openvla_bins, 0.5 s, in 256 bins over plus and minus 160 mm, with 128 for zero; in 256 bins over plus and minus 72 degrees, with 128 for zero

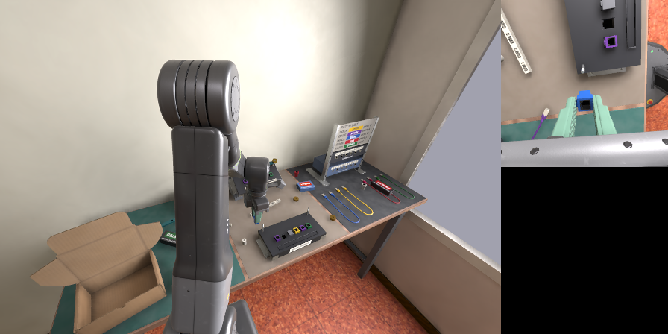R 22 190 766, -1 82 57, 35 54 -77, 21. Base. Camera 731, 0 -82 -57

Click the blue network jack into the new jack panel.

210 149 131 128 124 125 0 128 128 128
